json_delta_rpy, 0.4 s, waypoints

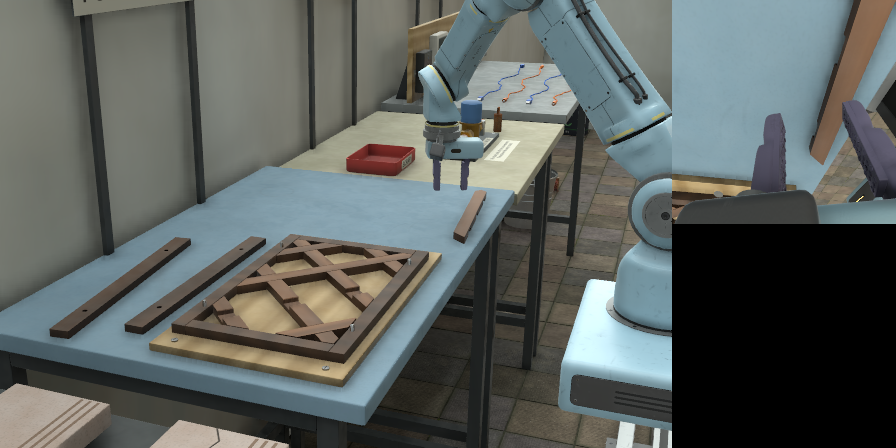R 482 -242 74, 0 0 -100, -92 -40 0, 40. Base. Camera 76 1297 530, 35 -88 -32, -93 -37 -1

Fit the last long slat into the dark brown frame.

{"arm": {"position": {"x": -15.4, "y": -67.3, "z": -13.3}, "rotation": {"roll": -0.5, "pitch": -0.1, "yaw": -18.2}}}
